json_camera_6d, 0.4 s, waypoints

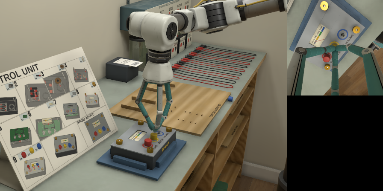R 32 92 1170, -4 93 37, 93 17 -31, 0, tips 0 -6 199, 6 4 199, -6 3 199. Base. Camera 616, 5 -93 -37
{"arm": {"position": [0.032, 0.092, 1.170], "rotation": [0.352, -0.335, 0.874, 0.935, 0.170, -0.311], "gripper": 0.000, "thumb": [0.000, -0.006, 0.199], "index": [0.006, 0.004, 0.199], "middle": [-0.006, 0.003, 0.199]}, "base": [0.000, 0.000, 0.000]}

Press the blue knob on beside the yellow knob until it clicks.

{"arm": {"position": [0.100, 0.045, 1.246], "rotation": [0.361, -0.335, 0.871, 0.932, 0.175, -0.319], "gripper": 0.034, "thumb": [0.000, -0.023, 0.200], "index": [0.021, 0.012, 0.199], "middle": [-0.021, 0.012, 0.199]}, "base": [0.000, 0.000, 0.000]}
